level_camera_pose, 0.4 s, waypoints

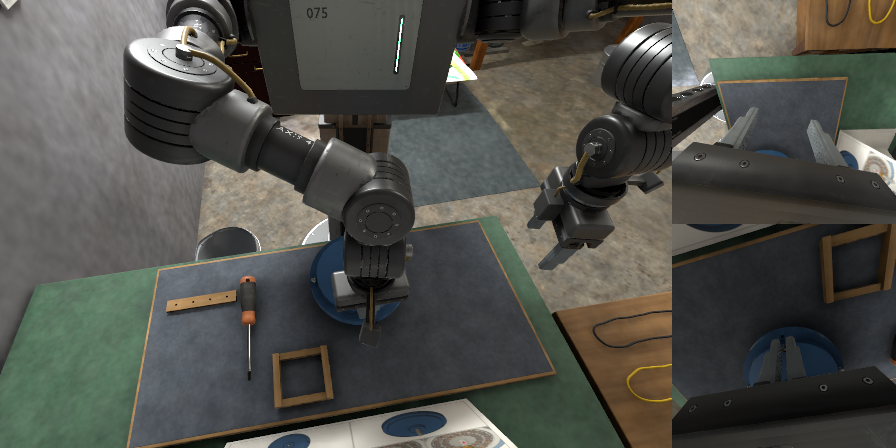R 34 569 220, 0 100 0, -99 0 -16, 8. L 322 476 295, 0 100 0, -10 0 -99, 69. Base. Camera 672, -3 81 58, 100 4 0
R508642305500600500401500484008 L580619324500600500490500401069 B500500500

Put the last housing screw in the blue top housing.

R509644305500600500401500485000 L580619324499600499490499401068
